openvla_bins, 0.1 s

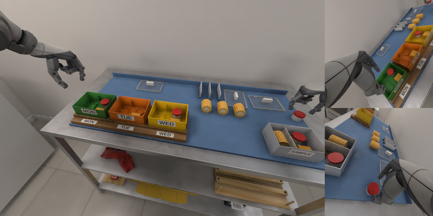R 609 6 611, 7 77 63, -84 -29 45, 35, tips 13 15 134, 16 86 136, 7 47 80, -11 43 71. L -326 -99 512, 0 74 67, -58 55 -60, 28, tips 14 -20 134, 16 -82 135, 7 -47 80, -11 -44 71. Base. Head 0 42. Camera 484, 0 -74 -67

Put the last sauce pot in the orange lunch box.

129 131 130 128 128 128 86 128 128 128 128 128 128 128 128 128 128 128 128 128 128 128 128 128 128 69 128 128 128 128 128 128 128 128 128 128 128 128 128 128 128 128 128
